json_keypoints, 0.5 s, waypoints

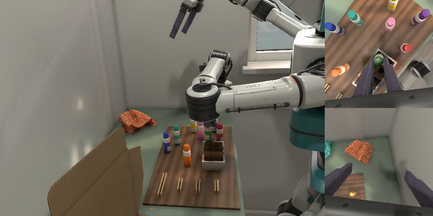R 641 -210 441, 50 0 -87, 0 -100 0, 128. L 417 55 140, 17 -9 -98, -47 -88 0, 21. Base. Camera 95 1050 631, 43 -82 -37, -90 -44 -7
{"right": {"points": [581.7, -210.7, 545.0, 641.2, -136.4, 441.0, 641.3, -284.4, 440.7]}, "left": {"points": [395.7, 66.3, 258.0, 406.9, 37.1, 140.3, 426.2, 73.6, 140.3]}, "base": [0.0, 0.0, 0.000]}

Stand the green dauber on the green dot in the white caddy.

{"right": {"points": [582.0, -210.5, 544.9, 641.4, -136.3, 440.9, 641.5, -284.3, 440.6]}, "left": {"points": [395.4, 65.0, 216.6, 403.5, 30.1, 98.7, 429.9, 80.0, 99.2]}, "base": [-0.2, 0.0, 0.000]}
